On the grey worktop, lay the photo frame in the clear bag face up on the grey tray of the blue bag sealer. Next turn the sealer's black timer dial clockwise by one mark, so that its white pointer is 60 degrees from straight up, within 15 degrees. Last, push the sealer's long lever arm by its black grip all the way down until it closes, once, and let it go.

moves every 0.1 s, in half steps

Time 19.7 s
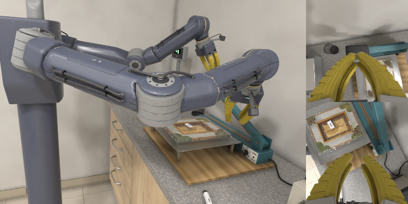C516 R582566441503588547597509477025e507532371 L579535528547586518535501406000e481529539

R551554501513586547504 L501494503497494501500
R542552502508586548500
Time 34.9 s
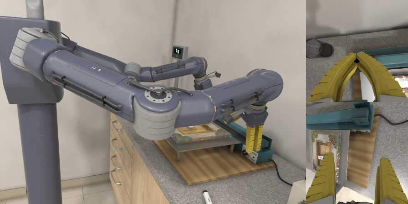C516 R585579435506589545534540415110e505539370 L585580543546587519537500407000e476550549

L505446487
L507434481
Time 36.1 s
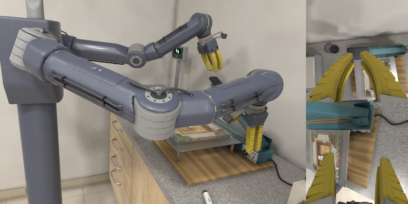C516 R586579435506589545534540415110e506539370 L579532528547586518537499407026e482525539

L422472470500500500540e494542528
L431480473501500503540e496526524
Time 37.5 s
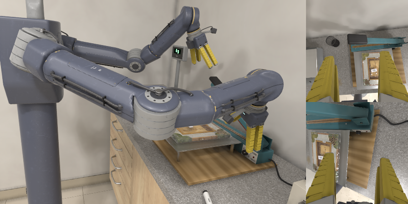C516 R586579435506589545534540415110e505539370 L566528523546587518537500407110e481531544

done
